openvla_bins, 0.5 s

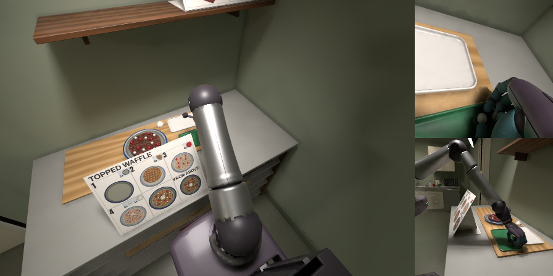R -12 -57 1081, 0 64 77, 32 -73 61, 9, tips 18 30 107, 18 64 108, 6 44 74, -10 40 66, -21 39 59. Base. Camera 808, 0 -65 -76

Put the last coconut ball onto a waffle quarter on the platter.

128 128 128 128 128 128 1 128 131 128 129 123 128 128 128 128 128 128 128 128 128 128 128 128 128
